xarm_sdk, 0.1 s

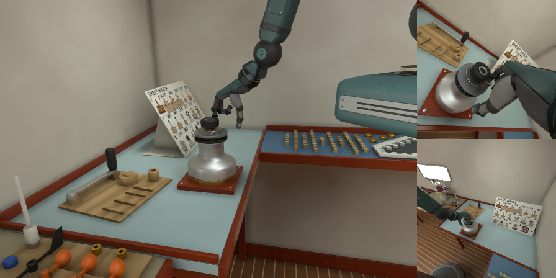R 494 218 194, 5 2 -100, 91 42 5, 47, tips 15 5 124, 13 91 125, 6 44 74. Base. Camera -233 660 408, 85 -44 -30, -47 -88 -4
arm.set_servo_cartesian([493.6, 217.6, 194.4, 176.9, -0.1, 114.9])
arm.set_gripper_position(416)
arm.move_thumb(14.8, 5.3, 124.4)
arm.move_index(12.7, 90.8, 124.7)
arm.move_middle(6.1, 43.8, 73.9)
base.move(0.0, 0.0, 0.0)

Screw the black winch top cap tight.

arm.set_servo_cartesian([475.5, 219.6, 194.3, 176.9, -0.1, 115.9])
arm.set_gripper_position(381)
arm.move_thumb(15.1, 4.6, 124.4)
arm.move_index(15.6, 83.8, 125.5)
arm.move_middle(6.2, 43.8, 74.0)
